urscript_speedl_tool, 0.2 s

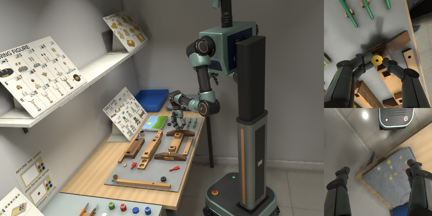R 285 830 2051, 0 100 0, -78 0 -63, 126, tips 0 -75 146, 12 74 147, -12 74 147. L -15 916 1600, 0 100 -1, 68 0 -73, 19, tips 0 18 145, 12 -19 146, -12 -17 146. Base. Camera 992, -6 42 90, 99 15 0

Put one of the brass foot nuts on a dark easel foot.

speedl(in_tool([0.000, 0.000, 0.000, 0.00, 0.00, 0.00]), a=5) # right
rq_move(0) # right
set_thumb([0.000, 0.000, 0.000]) # right
set_index([0.000, 0.000, 0.000]) # right
set_middle([0.000, 0.000, 0.000]) # right
speedl(in_tool([0.002, 0.001, 0.027, 0.00, 0.00, 0.00]), a=5) # left
rq_move(246) # left
set_thumb([0.000, 0.000, 0.000]) # left
set_index([0.000, 0.000, 0.000]) # left
set_middle([0.000, 0.000, 0.000]) # left
set_base([0.000, 0.000, 0.00])
